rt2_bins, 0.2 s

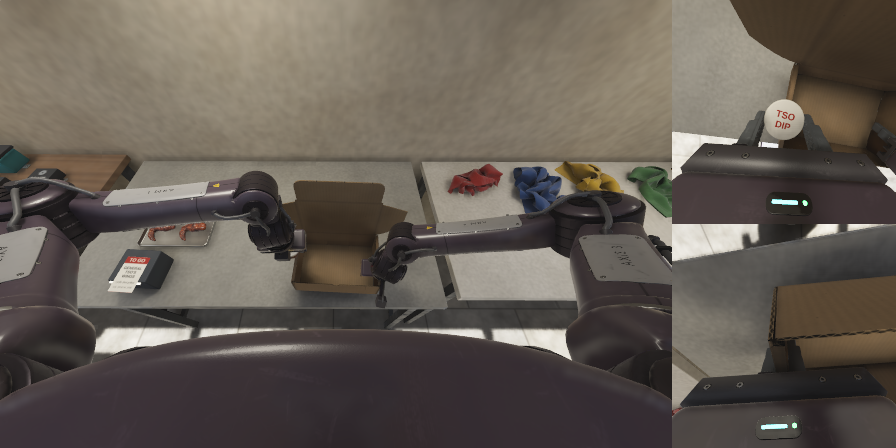R 390 -129 859, 31 -2 -95, 5 100 0, 9. L 407 129 981, 27 1 -96, 5 -100 0, 53. Base. Head 0 57. Camera 126 0 1555, 54 0 -84, 0 -100 0

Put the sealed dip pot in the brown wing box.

0 130 129 129 128 128 132 240 147 99 120 129 130 126 137 128 128 128 128 128
